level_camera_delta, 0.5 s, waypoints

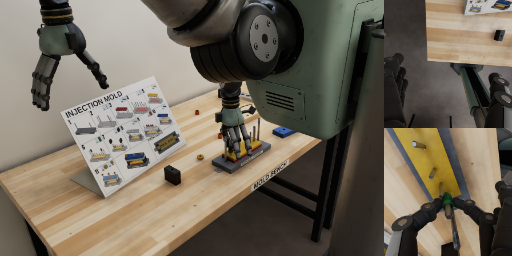R 116 577 1007, 2 100 -5, 45 -5 -89, 13, tips 0 -17 144, 23 78 145, 0 14 146, -23 82 144. L -272 243 686, 0 100 0, 72 0 69, 126, tips 0 76 145, 23 -74 147, 0 -74 147, -23 -74 147. Base. Camera 655, -2 45 89, 100 4 0

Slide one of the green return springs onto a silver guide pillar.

R500513500500500500488t500504499i500500500m500494498r500500500 L500500500 B500500500
